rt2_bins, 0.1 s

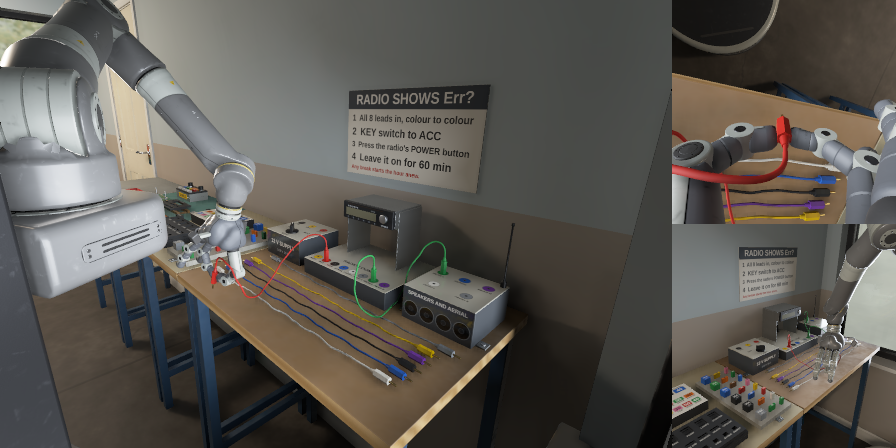R 435 62 915, -3 26 -96, 24 94 25, 8, tips 0 -18 157, 30 103 172, 0 14 160, -30 102 173. Base. Camera -263 -508 1323, 90 32 -29, 34 -94 1

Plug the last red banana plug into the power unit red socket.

0 137 119 146 126 123 129 255 128 129 128 128 128 128 128 126 127 128 128 128 128 128 128
